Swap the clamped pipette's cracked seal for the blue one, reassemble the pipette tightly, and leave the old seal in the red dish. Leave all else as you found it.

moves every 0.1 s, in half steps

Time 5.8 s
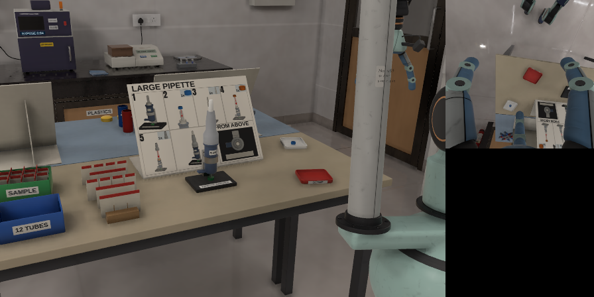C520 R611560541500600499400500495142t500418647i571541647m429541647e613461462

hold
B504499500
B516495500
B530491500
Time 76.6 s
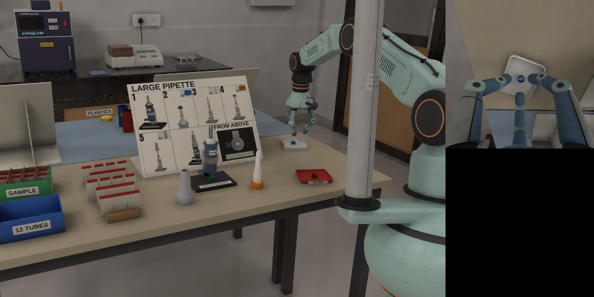C520 R573623634500600499400500508034t500475647i521512647m478513647e599529557

R500500500
hold
hold
R494514506t500501500i498499499m502499499
R490530514t500504499i493496498m506496498
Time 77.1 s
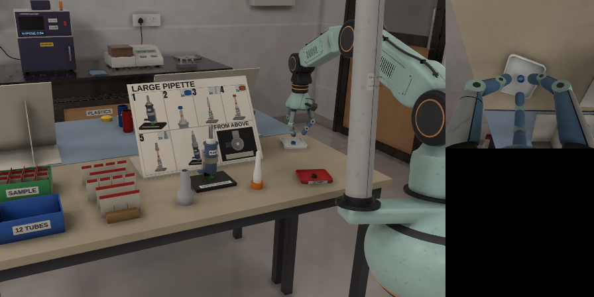C520 R572625635500600499400500508032t500476647i521512647m479512646e599531557

R490538514502498499500t500501500i498499500m501499500
R493536512i501501500
R494530506
R497524502501500502500
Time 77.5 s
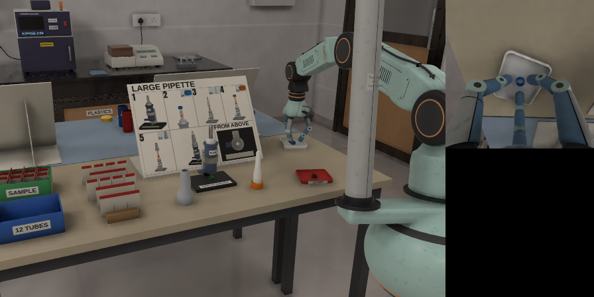C520 R571632637501600500400501507030t500477646i520512646m480511647e597539559

R500518500
R503512501
R500506500
hold
Rt500504500i497498500m504498500
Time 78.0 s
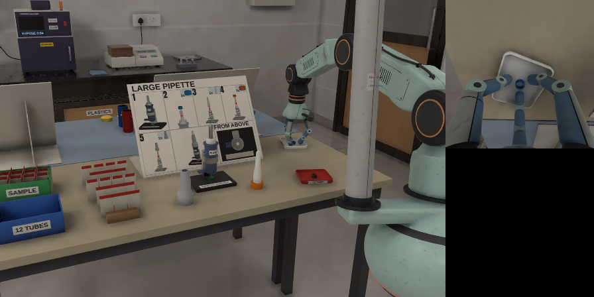C520 R571634637500600500400500507031t500477646i520512646m480511647e597540560

hold
Rt500505500m504498500
Rt500504500i497498500m504497500
Rt500504500i497498500m504498500
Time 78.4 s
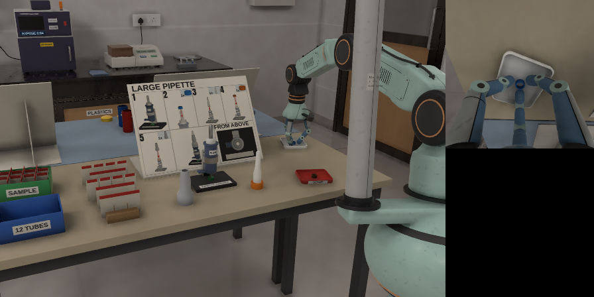C520 R571634637500600501400500507022t500482646i517510646m484509647e597540560

Rt500504500i497498500m504497500
Rt500504500i497498500m504498500
Rt500504500i497498500m504498500
Rt500501500i499500500m501499499
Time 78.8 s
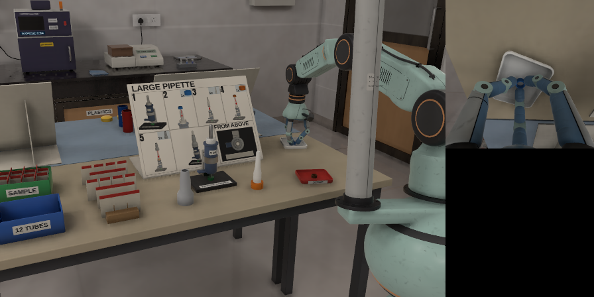C520 R571634637500600501400500507014t500486647i514508646m487507647e597540560

Rt500503498i495497498m505497497
Rt500506497i492496496m509495495
hold
Rm508495496
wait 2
R500496500
R502488499
R501482497
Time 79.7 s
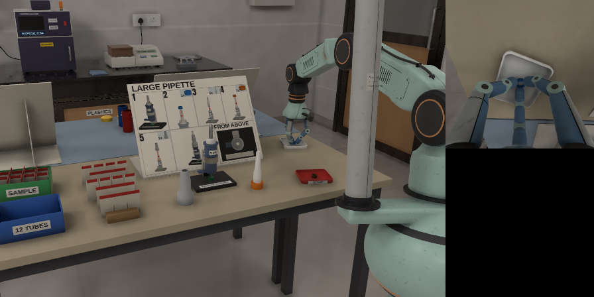C520 R571633637500600500400500507013t500486646i514508646m488507646e597539559

R502478492
R502464477
R505446463
R503432450
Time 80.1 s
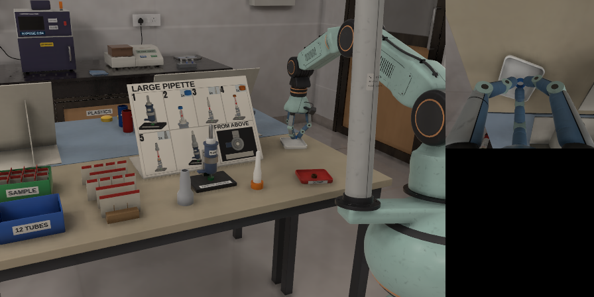C520 R571625632500600501400500507013t500486646i514508646m488507646e598528556

R498424442
R481428436
R462436432
R439442425
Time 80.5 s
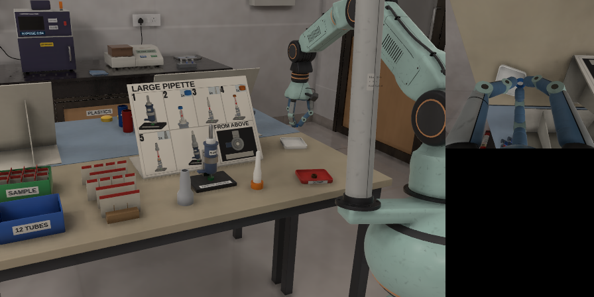C520 R567609619500600501400500507013t500486646i514508646m488507646e598509545

R419448421
R412454421
R412458421
R411456420
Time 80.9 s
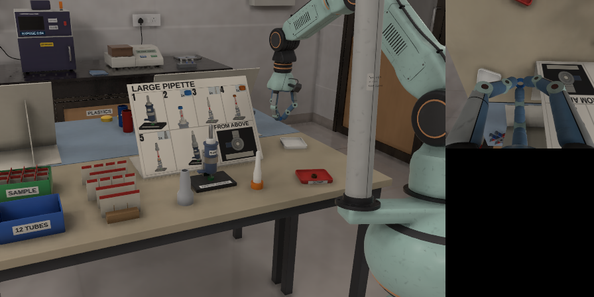C520 R549599601501600501400500507013t500486646i514508646m488507646e593499535

R411454420
R412456421
R412456421
R412456421i494495496m507496496
